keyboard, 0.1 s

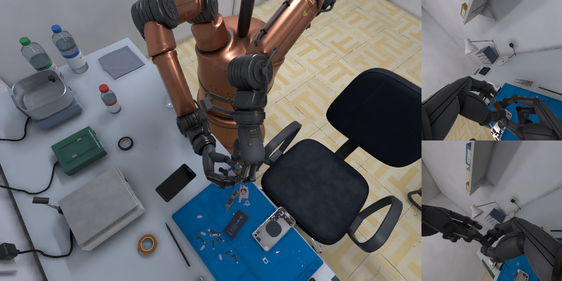R 81 548 195, 88 -23 -41, -41 6 -91, 9, tips 12 27 104, 20 49 105, 5 49 105, -9 35 50. L 79 516 195, -15 96 -23, -30 18 94, 27, tips 13 -19 105, 20 -59 105, 5 -58 105, -9 -34 55. Camera 793, 3 88 47, 100 -3 0

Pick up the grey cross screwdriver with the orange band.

R> a1 k2 e1 j2 x9 L> a1 w1 k1 l4 x1
